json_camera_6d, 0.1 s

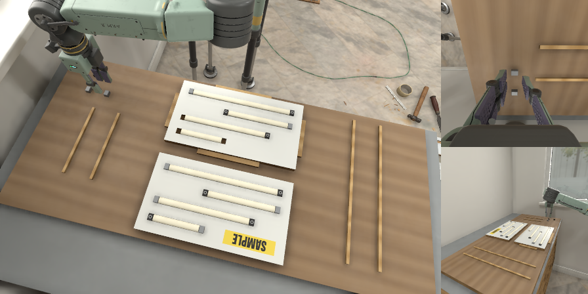R -350 -187 770, -3 38 93, -22 90 -37, 30. Base. Camera 737, 3 -37 -93
{"arm": {"position": [-0.350, -0.187, 0.770], "rotation": [0.974, 0.220, -0.056, -0.225, 0.900, -0.373], "gripper": 0.030}, "base": [0.000, 0.000, 0.000]}

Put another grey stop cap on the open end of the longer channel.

{"arm": {"position": [-0.350, -0.180, 0.785], "rotation": [0.974, 0.220, -0.055, -0.225, 0.901, -0.372], "gripper": 0.030}, "base": [0.000, 0.000, 0.000]}
